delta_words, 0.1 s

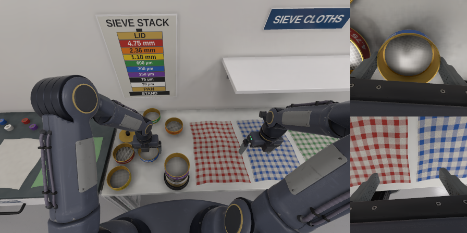R 347 619 321, 0 100 0, 100 0 3, 110. L -133 716 369, 0 100 0, 100 0 3, 102. Base. Head -6 50. Camera 751, 0 77 64, 100 0 0

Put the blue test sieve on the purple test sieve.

R right 0 tipaway 0 L right 1 up 36 near 1 tipaway 0 close 10
